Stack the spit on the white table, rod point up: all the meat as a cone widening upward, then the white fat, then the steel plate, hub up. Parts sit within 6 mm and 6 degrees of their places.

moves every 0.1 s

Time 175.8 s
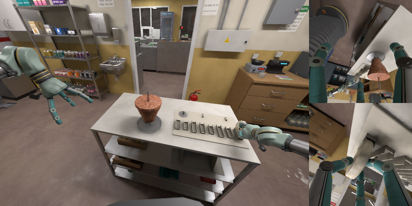C535 R643639371527564572405507529030t500472647i515510647m481511646e637570266 L405580354537593500437525574142t500582647i571459647m429459647e373538284

Rt500501500i495496500
Ri495496499
Ri494495499
Ri494495499
Ri494495499
R500498499i493495498
Rt500503499i496496498
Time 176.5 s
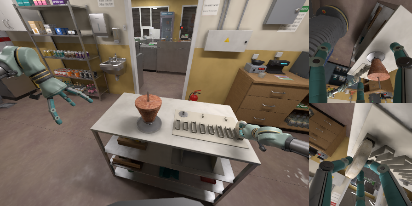C535 R643639371527564572405507529026t500471647i509508648m480511646e637570266 L405580354537593500437525574142t500582647i571459647m429459647e373538284

Rt500516494i482487487m515491492
Rt500528486i469480472m530483480
Rt500536479i463475459m536479469
R499493499i470476465m528483475
R499485499i470476464
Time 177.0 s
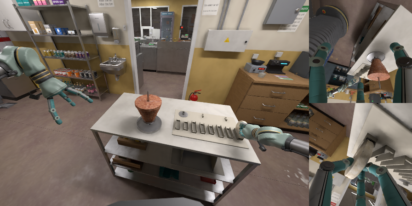C535 R643639371526564572405507529014t500475646i501507644m491507641e637570266 L405580354537593500437525574142t500582647i571459647m429459647e373538284

R500476498i470476465m527482476
R500468497t500533481
R496460493501500499500
R490453490502499498500
R476453490503497494500
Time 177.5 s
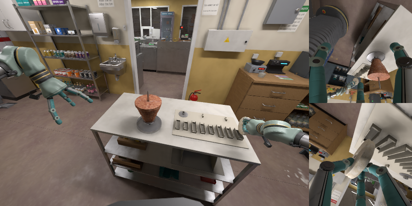C535 R642627369527563573405507529014t500475645i500508644m491507642e638565262 L405580353537593500437525574142t500582647i571459647m429459647e373538284

R459457497504494490500
R443464504506491485500
R432469510507489482500
R427472512508488481500e488505531
R426473512508487480500
